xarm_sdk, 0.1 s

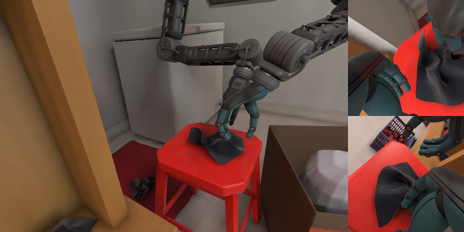R 355 -89 527, -17 -15 -97, 90 -43 -9, 38, tips 15 20 124, 21 73 125, 4 73 125, -12 74 122. L 508 -97 554, 22 4 -97, 19 98 8, 38, tips 15 -21 124, 21 -74 125, 4 -73 125, -12 -74 122. Base. Camera 949 -189 819, -89 -16 -42, -13 99 -9
right.set_servo_cartesian([354.9, -88.9, 526.9, -174.8, 12.1, 65.6])
right.set_gripper_position(334)
right.move_thumb(15.2, 20.5, 124.1)
right.move_index(21.0, 72.9, 125.3)
right.move_middle(4.1, 73.5, 125.1)
right.move_ring(-12.4, 73.7, 121.7)
left.set_servo_cartesian([507.5, -96.6, 553.9, 175.2, 12.1, 168.1])
left.set_gripper_position(335)
left.move_thumb(15.3, -20.7, 124.1)
left.move_index(21.0, -73.6, 125.3)
left.move_middle(4.1, -73.4, 125.1)
left.move_ring(-12.4, -74.0, 121.7)
base.move(0.0, 0.0, 0.0)

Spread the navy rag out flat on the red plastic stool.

right.set_servo_cartesian([357.4, -93.6, 512.9, -174.8, 12.1, 68.6])
right.set_gripper_position(336)
right.move_thumb(15.3, 20.3, 124.1)
right.move_index(20.9, 72.5, 125.4)
right.move_middle(4.1, 73.6, 125.2)
right.move_ring(-12.5, 73.6, 121.7)
left.set_servo_cartesian([498.1, -105.4, 526.9, 175.2, 12.1, 171.1])
left.set_gripper_position(339)
left.move_thumb(15.4, -20.3, 124.1)
left.move_index(21.0, -73.8, 125.3)
left.move_middle(4.1, -73.5, 125.2)
left.move_ring(-12.5, -73.8, 121.7)
base.move(0.0, 0.1, 0.0)
